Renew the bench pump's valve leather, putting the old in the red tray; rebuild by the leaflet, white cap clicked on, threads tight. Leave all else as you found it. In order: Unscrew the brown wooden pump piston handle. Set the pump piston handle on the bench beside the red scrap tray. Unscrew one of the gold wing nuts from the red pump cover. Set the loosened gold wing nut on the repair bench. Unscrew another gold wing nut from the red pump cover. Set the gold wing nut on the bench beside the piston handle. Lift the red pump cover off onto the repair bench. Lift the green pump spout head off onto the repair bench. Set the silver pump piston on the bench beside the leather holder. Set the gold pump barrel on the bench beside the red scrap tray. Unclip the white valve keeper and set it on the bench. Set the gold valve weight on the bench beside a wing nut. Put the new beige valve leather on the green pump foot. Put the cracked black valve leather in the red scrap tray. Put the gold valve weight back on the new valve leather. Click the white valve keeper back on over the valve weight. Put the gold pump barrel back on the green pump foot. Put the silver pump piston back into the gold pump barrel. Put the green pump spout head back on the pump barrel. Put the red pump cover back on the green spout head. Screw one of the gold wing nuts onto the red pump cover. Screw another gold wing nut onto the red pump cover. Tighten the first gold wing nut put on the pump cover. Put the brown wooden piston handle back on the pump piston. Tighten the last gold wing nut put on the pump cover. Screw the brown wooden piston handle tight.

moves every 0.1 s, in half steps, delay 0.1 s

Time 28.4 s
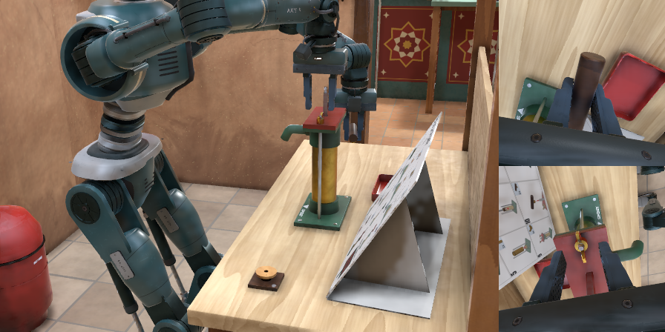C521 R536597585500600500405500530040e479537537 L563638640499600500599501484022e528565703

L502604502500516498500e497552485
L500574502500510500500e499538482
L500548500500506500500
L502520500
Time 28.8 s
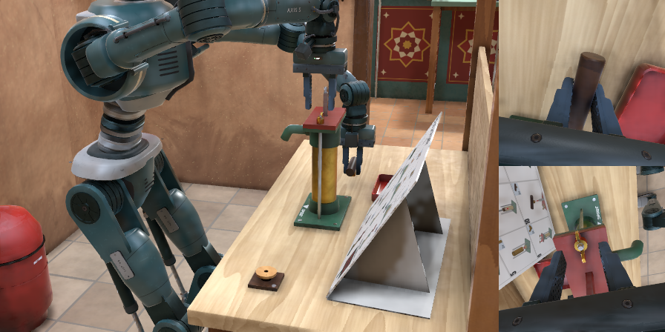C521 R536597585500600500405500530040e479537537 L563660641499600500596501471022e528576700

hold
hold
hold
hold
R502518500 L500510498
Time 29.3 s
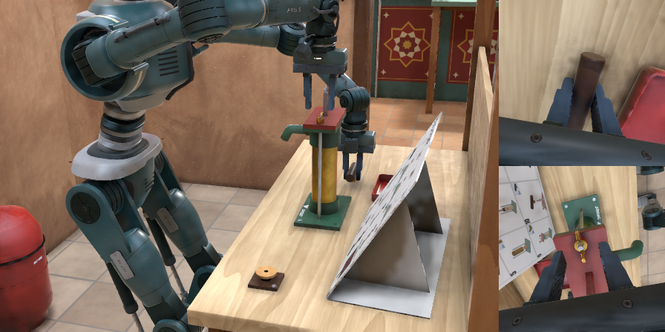C521 R536597585500600500405500530040e479537537 L564663641500600499596500470022e528577699

R502532500 L500518498
R502534500 L498520500
R499522504 L500512500
R493512525500496498500 L500508500498500500500
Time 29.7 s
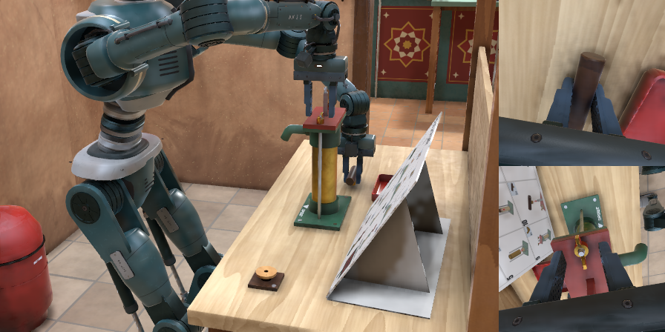C521 R536603585499600500405500530040e480540536 L564666640499600499596500470022e528579698

R486504544500492500500 L500506500
R470500541500490500500e502488511
R457500520500490500500
R455500491500490500500
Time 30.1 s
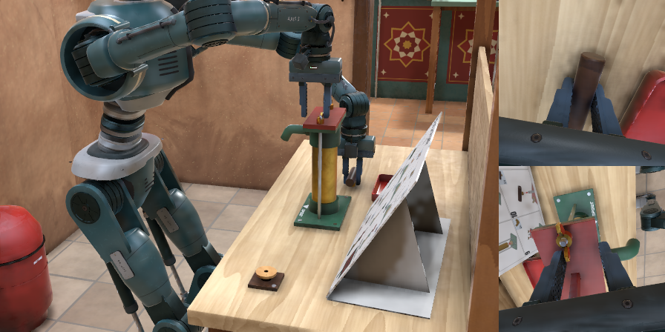C521 R532604592500600499403500525041e480538538 L564666640499600499596500470022e528580699

R460500466500488502500
R477498447500488502500
R499498439500490500500
R524500450500492500500
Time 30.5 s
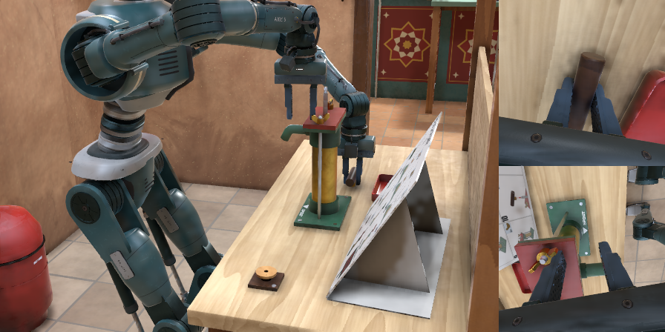C521 R526603587500600500401500517040e476539531 L564666640500600498596500470022e528580699

R542500473500490500500e509504508
R546500505500490502500
R542500528498490500500
R523500549498490498500
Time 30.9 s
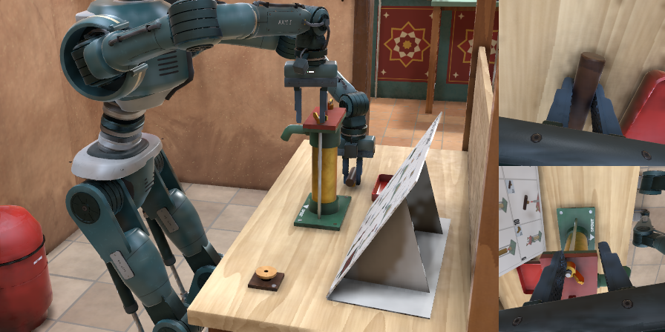C521 R532603581499600500400499510040e476540531 L564666640500600499596500470022e528580699

R503500560500490498500
R477500547502488500500 L500506500
R459500521500488500500e488488490
R455500490500488500500
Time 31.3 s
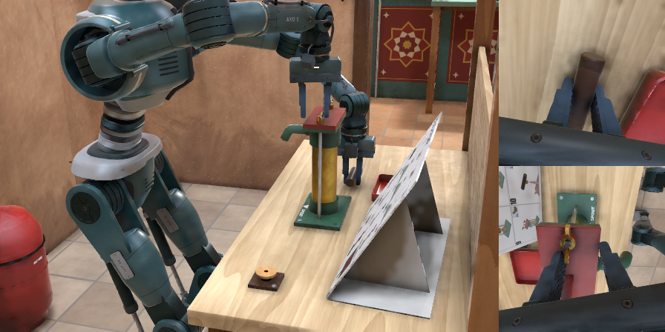C521 R533603590500600500400500503041e481540537 L564666640499600498596500470022e528580699

R464500467500490500500
R484500446500490500500
R504500436500490500500
R526500450500490502500
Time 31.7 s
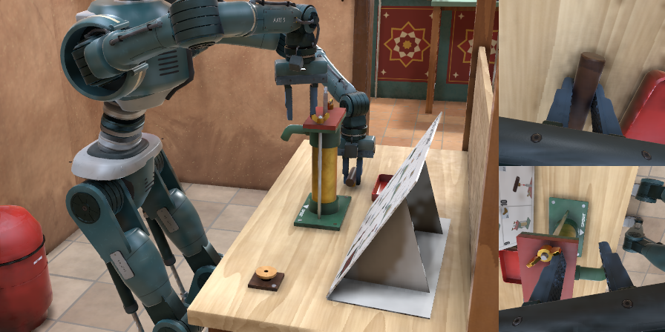C521 R526603585501600500400501494040e475539530 L564666640500600498596500470022e528580698

R543500476500490502500
R547500509500490500500e525500529
R540500528498490500500
R519500548500490500500
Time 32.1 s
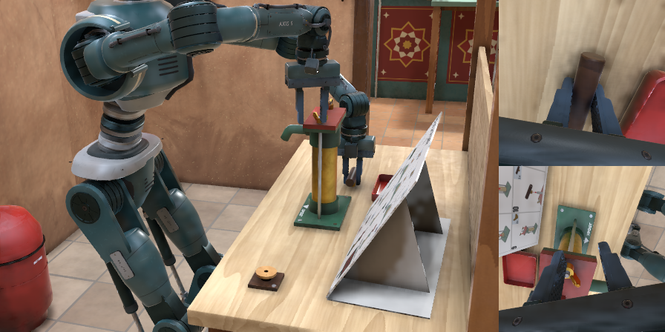C521 R532603580499600500401499487039e476541530 L564666640500600499596500470022e528580698

R495500560500490500500
R473500548500488498500
R457500522500488498500
R458500488502490500500
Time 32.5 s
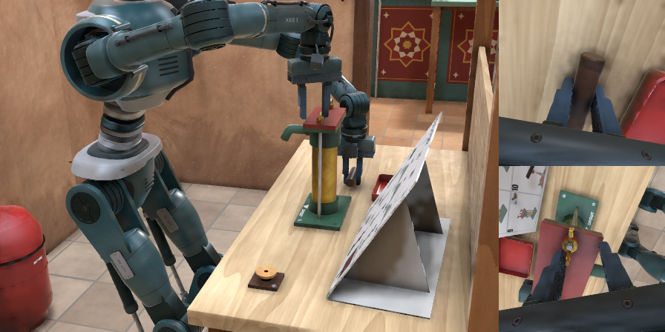C521 R532603589500600499402500479041e480541536 L564666640499600499596500470022e528580698

R466500467502490500500e470496464
R488500447500488500500e470500464
R511500439500490502500e479506474
R534500451500490502500
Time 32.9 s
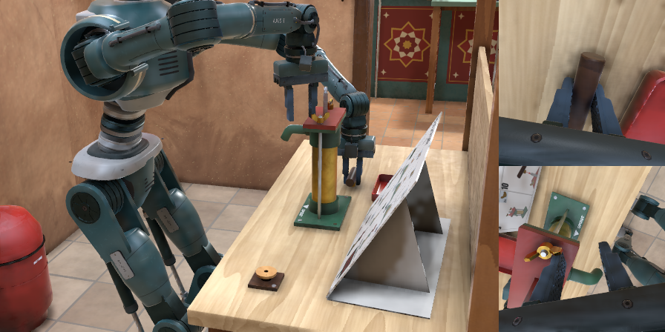C521 R526603582501600500405501470040e474541528 L564666640500600498596500470022e528580698

R548500474500490500500
R546500507500490500500
R538500527498490500500
R515500548500490498500
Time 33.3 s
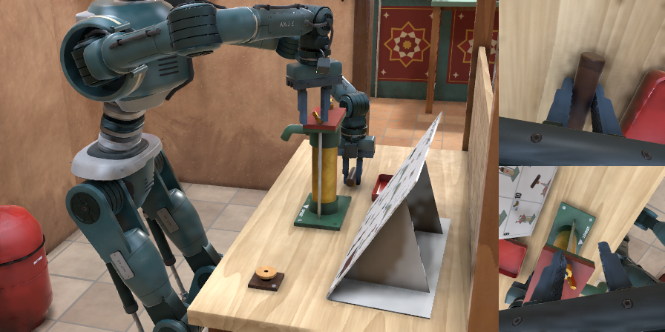C521 R534603579499600500407499463040e478543532 L564666640500600499596500470022e528580698

R489500557500490498500
R467500547500488500500e501488506
R455500522500488500500e488486490
R457500490500490500500
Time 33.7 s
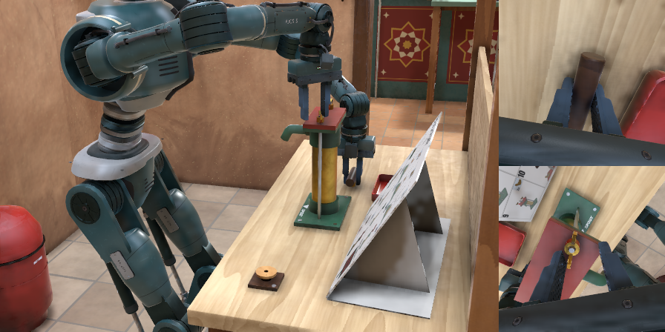C521 R532602587500600500410500457040e479542534 L564666640499600499596500470022e528580698

R468502465500490500500
R493500450500490502500
R519500441500490502500
R539500454500490502500
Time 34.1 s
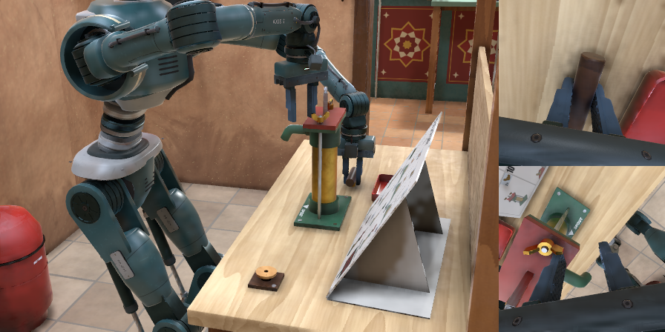C521 R526602583500600500413500450041e474541528 L564666640500600498596500470022e528580698

R550500473500490500500
R548500507500490500500
R537500529500490500500e528498536
R513500547500490498500
